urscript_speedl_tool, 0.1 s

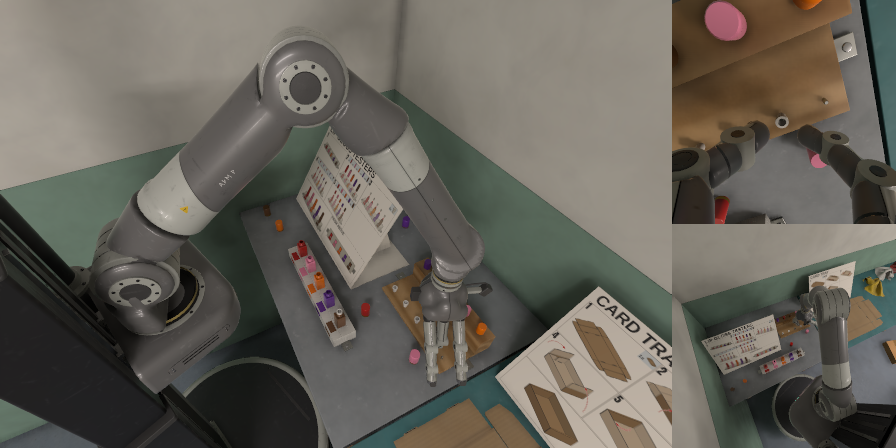R 200 768 400, 0 100 -6, 2 -6 -100, 25, tips 0 -26 176, 30 125 157, 0 23 179, -30 124 157. Base. Camera 831, -2 72 70, 100 3 0

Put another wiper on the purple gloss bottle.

speedl(in_tool([-0.003, 0.001, 0.035, 0.00, 0.00, 0.00]), a=5)
rq_move(214)
set_thumb([0.000, 0.000, 0.000])
set_index([0.000, 0.000, 0.000])
set_middle([0.000, 0.000, 0.000])
set_ring([0.000, 0.000, 0.000])
set_base([0.000, 0.000, 0.00])
